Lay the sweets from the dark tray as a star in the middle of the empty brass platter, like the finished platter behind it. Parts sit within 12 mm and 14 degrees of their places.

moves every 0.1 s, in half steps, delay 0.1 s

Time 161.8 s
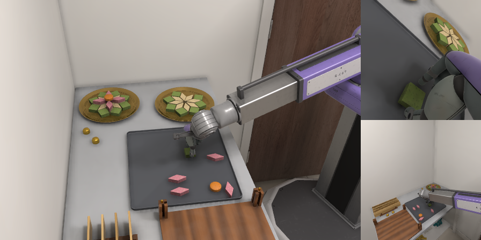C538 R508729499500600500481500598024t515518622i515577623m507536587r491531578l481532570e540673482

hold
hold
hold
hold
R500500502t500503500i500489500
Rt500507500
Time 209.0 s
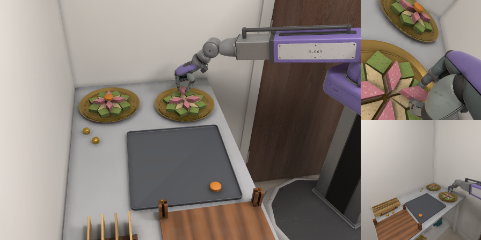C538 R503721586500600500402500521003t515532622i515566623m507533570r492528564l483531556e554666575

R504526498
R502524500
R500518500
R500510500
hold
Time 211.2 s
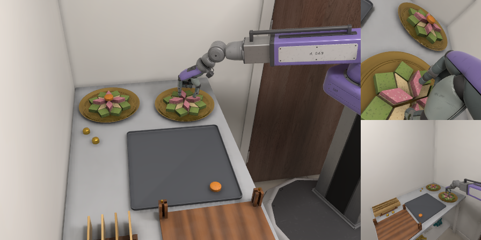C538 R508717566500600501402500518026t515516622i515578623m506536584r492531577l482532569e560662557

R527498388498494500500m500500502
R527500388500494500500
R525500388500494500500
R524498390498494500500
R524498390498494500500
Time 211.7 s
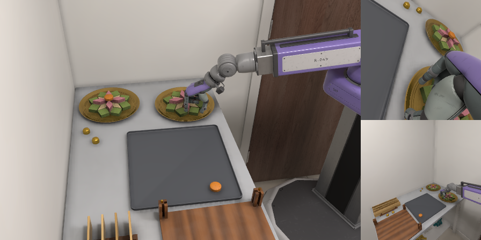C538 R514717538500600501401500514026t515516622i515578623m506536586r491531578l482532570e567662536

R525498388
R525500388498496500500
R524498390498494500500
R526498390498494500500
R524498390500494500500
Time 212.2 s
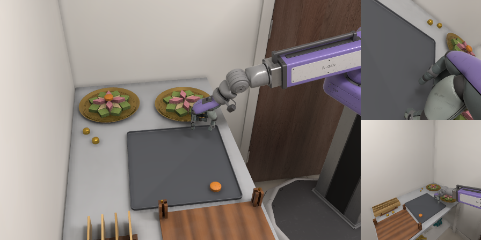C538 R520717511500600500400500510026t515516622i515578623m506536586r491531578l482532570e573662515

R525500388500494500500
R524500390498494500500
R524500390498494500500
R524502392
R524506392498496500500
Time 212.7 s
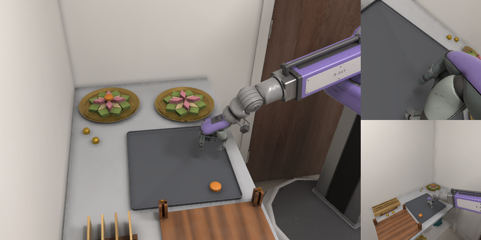C538 R526717483500600501400500505026t515516622i515578623m506536586r491531578l482532570e577662493

R523512402498494500500
R520516413
R514518435
R510514455498498500500
R506508478
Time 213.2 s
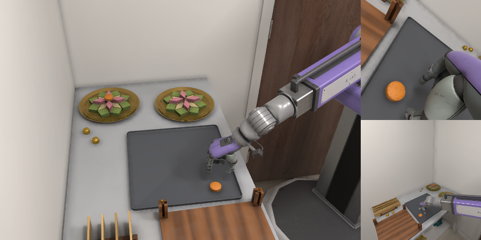C538 R530720462500600501400499503026t515516622i515578623m506536586r491531578l482532570e579665479

hold
hold
hold
hold
hold
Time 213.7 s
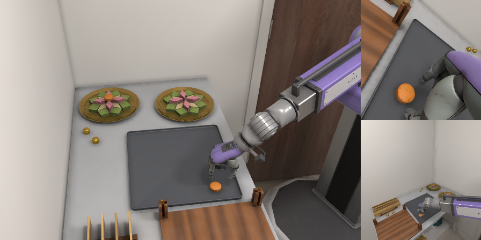C538 R531721459500600500400500502026t515516622i515578623m506536586r491531578l482532570e579666477

R500498504
hold
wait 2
R500502500
R490514495
R481526490
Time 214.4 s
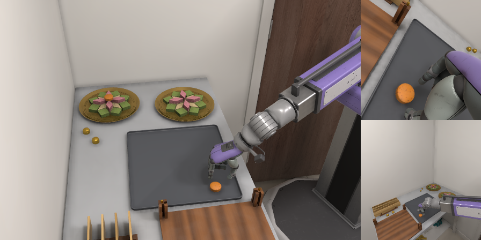C538 R531722459500600500400500502026t515516622i515578623m506536586r491531578l482532570e579667476

R481532490
R492532497
R500526502
R502518502
R500508502
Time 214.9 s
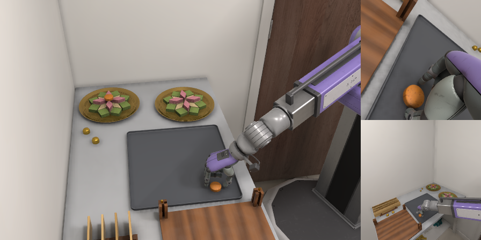C538 R528730458500600500400500502026t515516622i515578623m506536586r491531578l482532570e576673475

hold
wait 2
Ri500505500
Rt501504500i500501500
Rt501507500i500497500
Rt500510500i499492500
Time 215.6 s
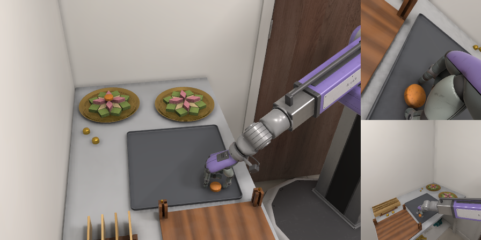C538 R528730458500600500400500502025t515518622i515580623m506536586r491531578l482532570e576673475

Rt500509500i500493500
Rt500503500i500495500
R500492500t500498500i500493500
R500482500t500502499i500489499m500500499r500500499
R502464502t501509497i501487498m500498496r500499496l501499496
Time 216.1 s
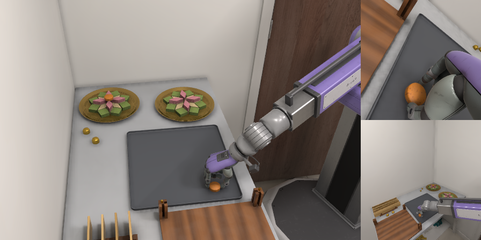C538 R528729458500600500400500502015t515523622i515571623m506536586r491531578l482532570e576672475

R499448510t501512497i501490499l502499496
R495436528t501513497i501490499m500498496r500499496
R491432551t501511498m501498496r500499496l502500496
R485444579t500510498m501499496r500499496l501499496
R481462599m500499496r500499496l501499496
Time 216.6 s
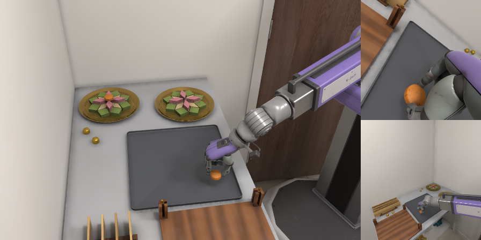C538 R527716464500600500400500502012t515524622i515568623m507534581r492530573l483531564e576660483

R477478612m500499496r500499496l500499496
R479490615m500499496r500499496
R479498613t501511497m500499496r500499496l500500498
R479500615m500499496r500499496l501501498
R477498614
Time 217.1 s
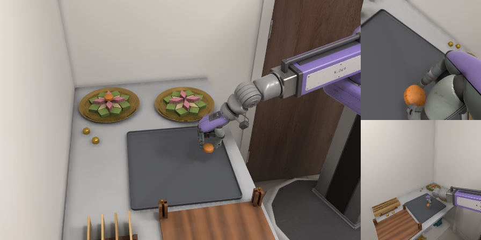C538 R522712488500600499400500502012t515523622i515568623m507532575r492528568l483530559e573658501

R477498614m500500497r500500497l500501499
R477498612
R479500613
R479500613m500500498r500501498
R479498613
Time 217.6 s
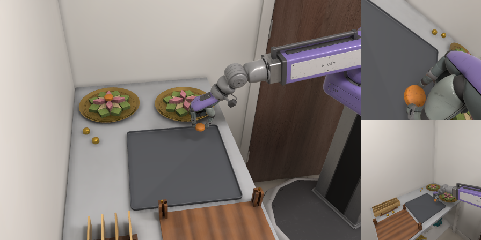C538 R516712520500600499400500502011t515523622i515568623m507532572r492528566l483531557e568658528

R477498612
R477498614
R478500610
R480500611
R480502611
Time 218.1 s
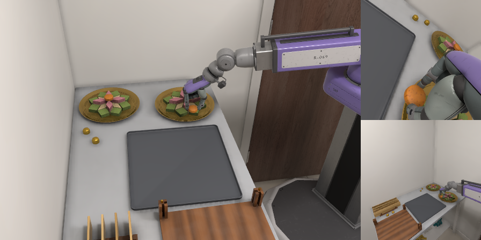C538 R511712545500600499400500501011t515523622i515568623m507532570r492529565l483531557e563658546

R480502611
R481506601
R484510589
R488512567
R491510549
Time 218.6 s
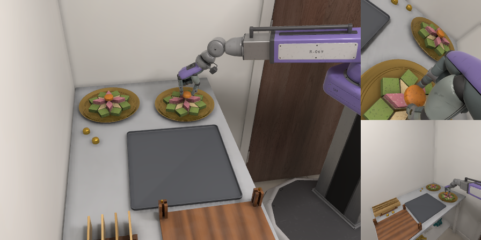C538 R506714570500600500400500501011t515523622i515568623m507532570r492529565l483531557e558660567

R496504524
R499500508
hold
hold
hold
hold
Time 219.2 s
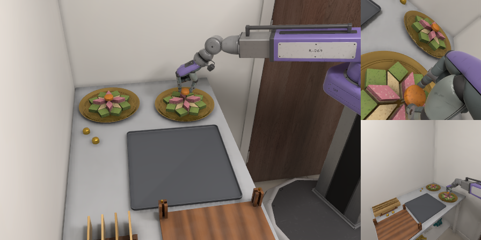C538 R504715577500600500400500502011t515523622i515568623m507532570r492529565l483531557e556661573

R500500496
hold
R502498498
hold
hold
hold
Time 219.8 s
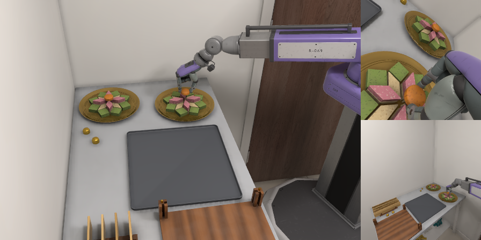C538 R504715577500600500400500502011t515523622i515568623m507532570r492529565l483531557e556661572

R498504500
R498512500
R498522500
R500526500t502511497i501492499r500500498l501500500
R500524500
R502518498
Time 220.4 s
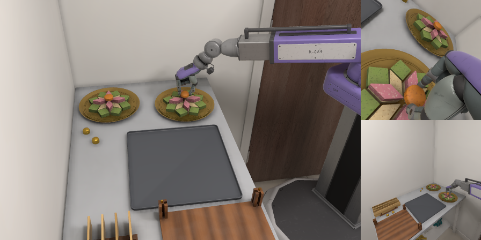C538 R504720577500600500400500502011t515523622i515568623m507532570r492529565l483531557e555665572

R500510498
hold
hold
R502498500
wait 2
Rt501508498i501494499
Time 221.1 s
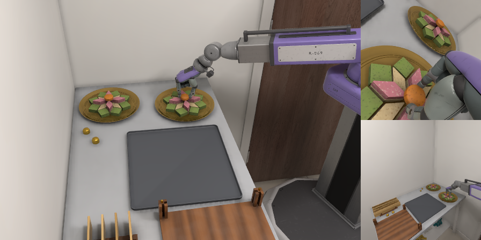C538 R504722577500600500400500502012t516524622i515568623m507532570r492529564l483531556e555667572

Rt500503500i500498500r500500499
Rt500499500i500501500r500500501
Rr499500500
Rt500499500r500500499
R500498500i500501500r500500499
R500488500t500497500i500503500
R502474500t500494500i500509500m500500504r500500503l500499503
R502454500t500491500i500511500m500501507l499500505
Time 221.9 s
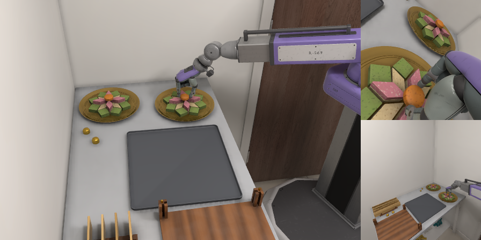C538 R504720577500600500400500502018t516519622i515573623m507532571r492528565l483531557e556665572

R504438498t499490500i500511500m500500509r499502509l499501510
R512422497t499490499i500510499m499503509l500501506
R527416494t499490500i500509499r499501504
R547434490t500494500m500503506r500501503l500501502
R564460484t500498500m500501503r500501503l500500502
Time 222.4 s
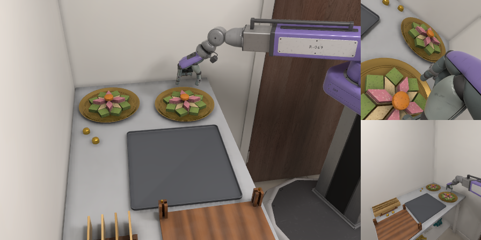C538 R507704576499600500400499502041t515505622i515588622m506535582r492530574l483531565e558653572

R562484484m500501503l500500502
R547494488m500501502r500501502l500501505
R525500494l500501504
hold
R500500500500500498500
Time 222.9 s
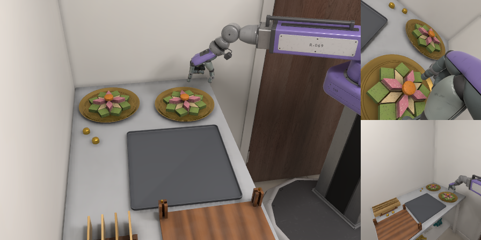C538 R519701573499600500400499502043t515505622i515590622m507536586r492532578l482532570e571649569

hold
hold
hold
hold
hold
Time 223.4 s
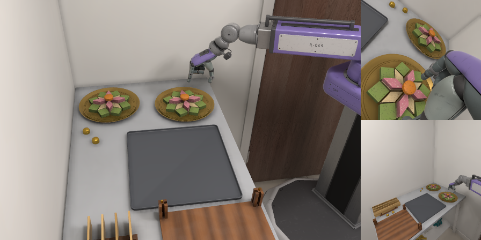C538 R518701573500600500400500502043t515505622i515590622m507536586r492532578l482532570e570649569

hold
hold
hold
hold
hold
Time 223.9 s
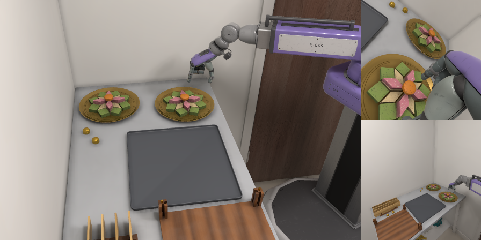C538 R518701573500600500400500502043t515505622i515590622m507536586r492532578l482532570e570649569

done
